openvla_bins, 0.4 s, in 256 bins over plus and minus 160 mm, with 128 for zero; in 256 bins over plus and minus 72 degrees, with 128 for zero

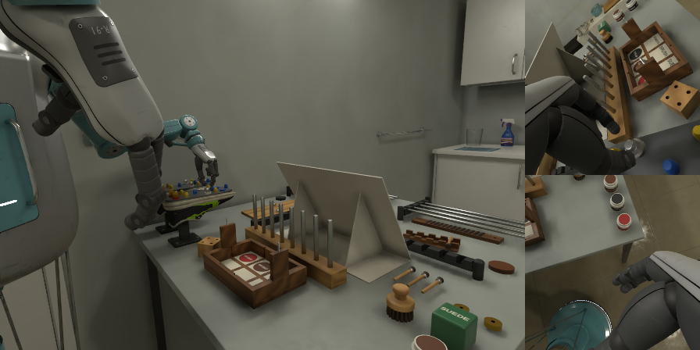R -154 -6 274, -55 58 60, 74 67 3, 96, tips 15 -12 123, 21 106 124, 4 106 125. L -193 26 1053, 5 98 18, -80 -7 60, 14, tips 15 -26 125, 15 -67 126, 6 -43 74. Base. Camera 416, -4 -98 -18

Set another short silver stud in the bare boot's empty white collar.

128 128 128 128 128 128 255 128 128 128 128 128 128 128 128 128 130 107 135 127 102 123 37 128 128 128 128 128 128 128 128 128 128 128 128
